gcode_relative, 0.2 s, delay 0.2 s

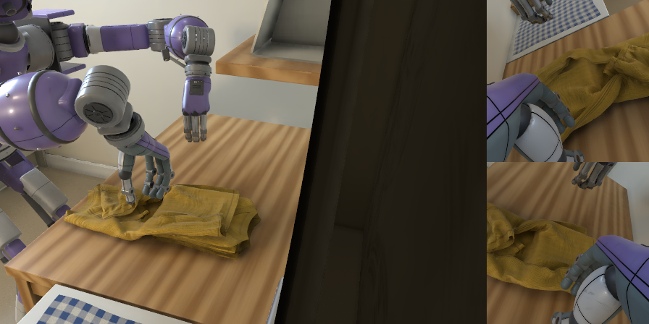R 640 -205 173, -3 -19 -98, 13 97 -20, 30, tips 15 24 124, 21 69 126, 4 69 125, -12 70 122. L 584 95 162, -9 17 -98, -42 89 19, 31, tips 15 -24 124, 21 -69 125, 4 -70 125, -12 -70 122. Base. Camera 1044 -708 592, -32 81 -49, 92 38 3

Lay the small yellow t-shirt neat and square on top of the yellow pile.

T2 G91 G1 X0.3 Y0.3 Z-0.7 A0.3 B0.0 C0.2 S30.5
